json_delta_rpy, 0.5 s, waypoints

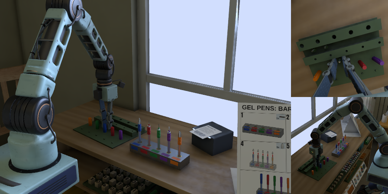R 510 134 31, 0 0 -100, -15 -99 0, 20. Camera -509 -759 644, 78 52 -34, 56 -83 -1

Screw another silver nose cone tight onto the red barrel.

{"arm": {"position": {"x": 0.3, "y": -0.7, "z": -3.5}, "rotation": {"roll": 0.1, "pitch": -0.2, "yaw": 0.0}, "grip": 0.00}}
